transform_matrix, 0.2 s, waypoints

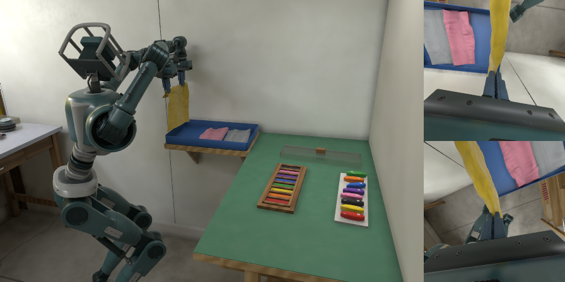R 359 114 282, 10 11 -99, 65 -76 -2, 2. L 476 254 278, -1 -1 -100, -68 73 0, 2. Base. Camera -67 -1503 658, 35 87 -36, 92 -38 -3
right matrix: 0.750 0.653 0.104 0.359 0.644 -0.757 0.109 0.114 0.150 -0.015 -0.989 0.282; gripper: 0.002
left matrix: -0.733 -0.681 -0.006 0.476 -0.681 0.733 -0.007 0.254 0.009 -0.001 -1.000 0.278; gripper: 0.002
base: 0.000 0.000 0.000

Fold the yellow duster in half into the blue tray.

right matrix: 0.750 0.653 0.103 0.359 0.644 -0.757 0.109 0.113 0.149 -0.016 -0.989 0.282; gripper: 0.000
left matrix: -0.733 -0.681 -0.005 0.476 -0.681 0.733 -0.004 0.254 0.007 0.000 -1.000 0.278; gripper: 0.005
base: 0.003 0.013 0.003
